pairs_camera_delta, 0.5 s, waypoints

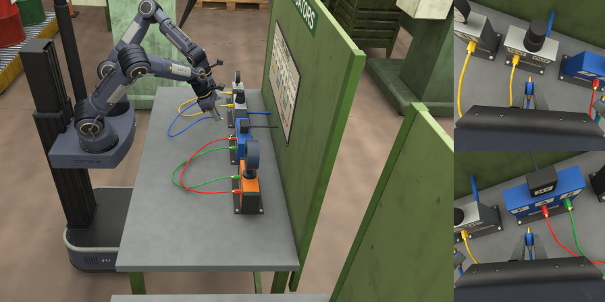R -44 -153 1633, 39 70 60, -15 69 -71, 17. L -51 -263 1772, 39 73 56, 21 52 -83, 17. Base. Camera 1027, 5 -79 -62

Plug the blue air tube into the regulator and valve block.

R: position x=+28 y=+48 z=+53 rotation rx=+1.2 ry=-7.8 rz=-6.4 grip=-17 | L: position x=+29 y=+67 z=+31 rotation rx=-1.7 ry=+8.1 rz=+6.1 grip=-17 | base forward=+0 left=+0 turn_left=+0.0
